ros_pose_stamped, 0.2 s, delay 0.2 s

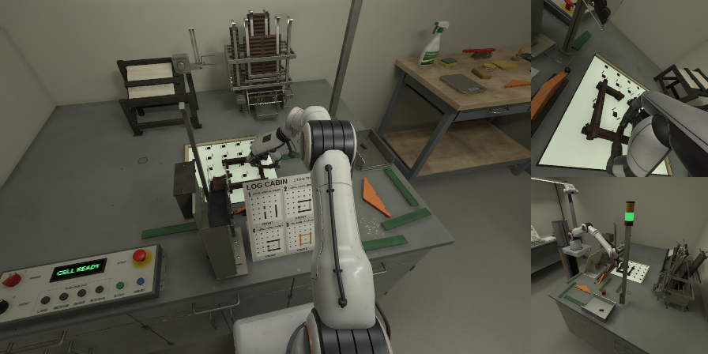R 787 -18 862, 11 -7 -99, 33 94 -3, 18, tips 24 40 155, 24 94 156, 9 64 89, -14 60 80, -31 59 73. Base. Head -12 47. Camera 21 139 1642, 67 -14 -73, -21 -98 0
pose: {position: {x: 0.7867, y: -0.0182, z: 0.8624}, orientation: {x: 0.167, y: 0.984, z: -0.023, w: 0.060}}
gripper: {position: 0.0181}
thumb: {thumb_x: 0.0244, thumb_y: 0.0395, thumb_z: 0.1547}
index: {index_x: 0.0241, index_y: 0.0941, index_z: 0.1562}
middle: {middle_x: 0.0093, middle_y: 0.0638, middle_z: 0.0886}
ring: {ring_x: -0.0141, ring_y: 0.0602, ring_z: 0.0796}
little: {little_x: -0.0311, little_y: 0.0593, little_z: 0.0726}
base: {forward: 0.0000, left: 0.0000, turn_left: 0.000}
head: {pan: -0.208, tilt: 0.821}

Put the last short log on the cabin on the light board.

pose: {position: {x: 0.8094, y: 0.0995, z: 0.8624}, orientation: {x: 0.050, y: 0.995, z: -0.005, w: 0.088}}
gripper: {position: 0.0026}
thumb: {thumb_x: 0.0245, thumb_y: 0.0440, thumb_z: 0.1531}
index: {index_x: 0.0250, index_y: 0.0889, index_z: 0.1546}
middle: {middle_x: 0.0093, middle_y: 0.0632, middle_z: 0.0889}
ring: {ring_x: -0.0142, ring_y: 0.0602, ring_z: 0.0794}
little: {little_x: -0.0306, little_y: 0.0593, little_z: 0.0727}
base: {forward: 0.0000, left: 0.0002, turn_left: 0.000}
head: {pan: -0.205, tilt: 0.819}
